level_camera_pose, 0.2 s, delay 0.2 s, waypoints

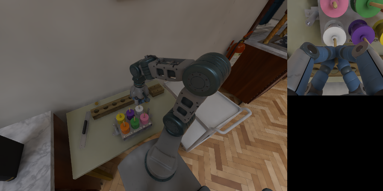R -30 567 436, -4 100 3, -96 -5 29, 0, tips 0 -7 156, 9 0 157, 0 11 157, -9 0 157. Base. Camera 754, 0 76 65, 100 0 0
R493642359496600503404495529000t500500500i500500500m500500500r500500500 B500500500

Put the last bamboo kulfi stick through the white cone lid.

R493650359496600503404495529000t500518488i468502475m500465472r533502474
